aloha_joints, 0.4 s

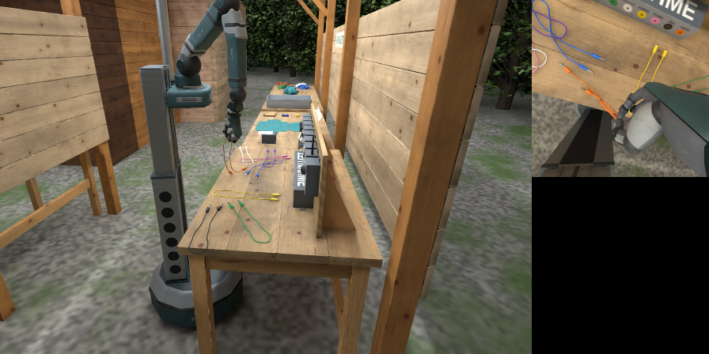R joints 39 39 141 14 -1, 215 -108 1086, -61 49 -62, 49 -39 -78, 0, tips 18 39 107, 20 53 108, 6 45 63. Torso joints 936. Base. Camera 198 -1582 1509, 13 91 -39, 99 -14 1
[0.688, 0.682, 2.461, 0.252, -0.011, 0.00, 0.018, 0.039, 0.107, 0.020, 0.053, 0.108, 0.006, 0.045, 0.063, 0.936, 0.000, 0.000, 0.000]

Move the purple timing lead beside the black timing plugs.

[0.933, 0.833, 2.418, -0.057, 0.003, 0.00, 0.019, 0.051, 0.100, 0.021, 0.042, 0.101, 0.006, 0.044, 0.063, 0.936, 0.000, 0.000, 0.000]
